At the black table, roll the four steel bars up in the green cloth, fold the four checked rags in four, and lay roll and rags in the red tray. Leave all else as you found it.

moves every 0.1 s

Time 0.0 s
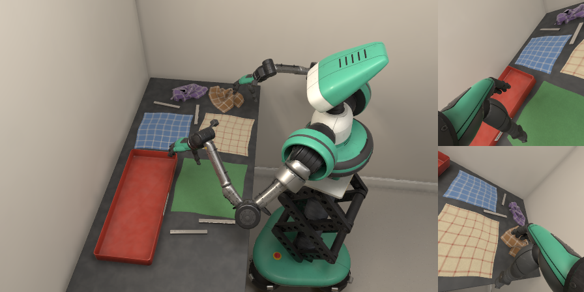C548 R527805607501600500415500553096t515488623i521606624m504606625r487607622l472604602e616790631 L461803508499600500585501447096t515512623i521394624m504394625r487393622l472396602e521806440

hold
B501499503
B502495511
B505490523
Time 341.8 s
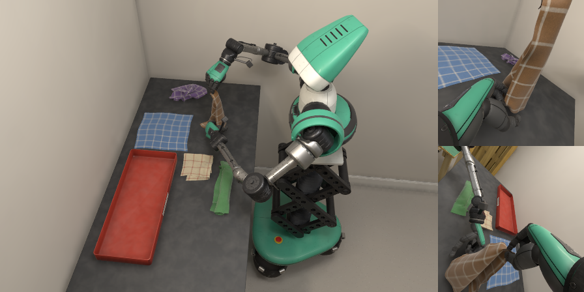C548 R489786594473596503449488415000t516540623i517555624m507545563r489543556l478542551e563784664 L497837589548553570583500444025t515481625i515425626m506457574r490460566l478461559e532801466

L501500501
hold
hold
hold
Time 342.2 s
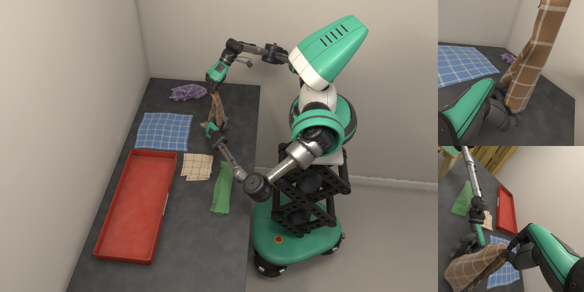C548 R489786594473596503449488415000t516540623i517555624m507545563r489543556l478542551e563784664 L497837589548553570583500444025t515481625i515425626m506457574r490460566l478461559e532801466

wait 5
Li500501500
Lt500495499i500506499m500500499r500500499
Lt500499500i500502500m500499500r500499500
L500500501t500498500i500502500m500499500r500499500
Lt500494499i500506499m500500499r500500499l501500499
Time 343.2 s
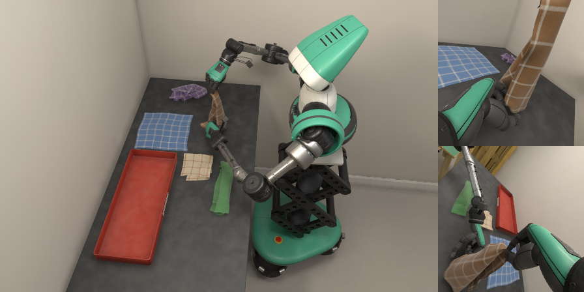C548 R489786594473596503449488415000t516540623i517555624m507545563r489543556l478542551e563784664 L497837589548553570583500444022t515479624i515428625m506456574r490459566l478461559e532801466

L500499501t500497500i500503500m500501500r500501500l501500500
Lt500497500i500503500
Lt500502501i500499501m500500501l500500501
L500500500t500498500i500503500
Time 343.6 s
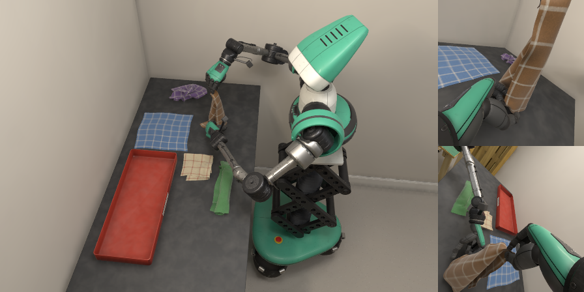C548 R489786594473596503449488415000t516540623i517555624m507545563r489543556l478542551e563784664 L497837589548553570583500444016t515475624i515432625m506457574r490460566l479461559e532801467

Lt500499500i500501500
L499500501t500497499i500503499
Lt500492498i500508498m500500498r500499498l500500498
Lt500500501i499500500m499500500r500499500l500499500
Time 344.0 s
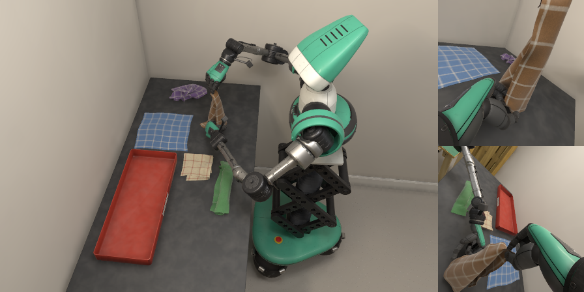C548 R489786594473596503449488415000t516540623i517555624m507545563r489543556l478542551e563784664 L497837590548553570583500444010t515472623i516436625m506457574r490460566l479461559e531801467

Lt500497500i500503500m500500499r500500499l500500499
Lt500501501i500499501m500500501r500500501l500500501
Lt500498500i500501500
Lt500500501i500499500
L500500501t500497499i500503499
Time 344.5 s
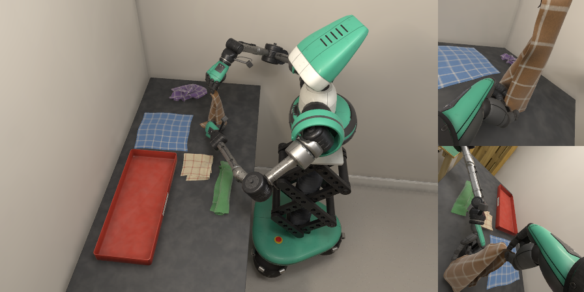C548 R489786594473596503449488415000t516540623i517555624m507545563r489543556l478542551e563784664 L497837590548553570583500444009t515470625i516436625m506457574r490460566l478461560e531801467

Lt500499500i500499500
Lt500498499
Lt500494499i500504499m500500499r500500499l501500499
Lt501489497i501510497m500500497r500500497l501500497
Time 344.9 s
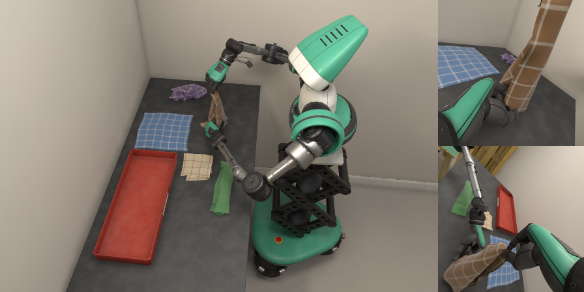C548 R489786594473596503449488415000t516540623i517555624m507545563r489543556l478542551e563784664 L497837590548553570583500444002t515465623i516439624m506457573r490460565l479461559e531801467

Lt501488496i502512496
Lt501491497m500500497r500500497l501500497
Lm500500497r500500497
Li500504499m500500497r500500497l501500498
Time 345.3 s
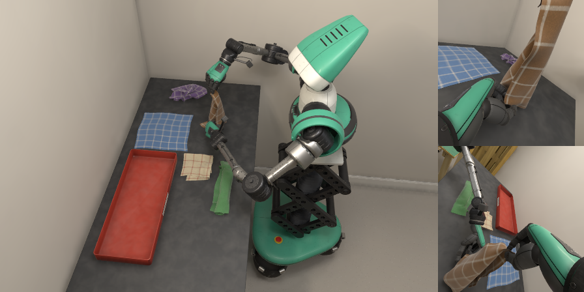C548 R489786594473596503449488415000t516540623i517555624m507545563r489543556l478542551e563784664 L497837590548553570583500444000t516459622i517445622m506457569r490460561l479461556e531801467

Li500505499m500500497r500500497l500500498
Lm500500497l500500498
Lt501494498i501506498m500500497r500499497l500500498
Lt501493498m500500497l500499498
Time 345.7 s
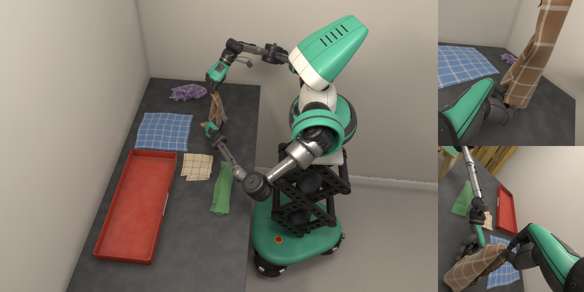C548 R489786594473596503449488415000t516540623i517555624m507545563r489543556l478542551e563784664 L497837590548553570583500444000t516459622i517445623m507456566r490460559l479461553e531801467

Li501506498
Lm500499498r499499499l500499499
Li501507498l500499499
Lm500499499r500499499
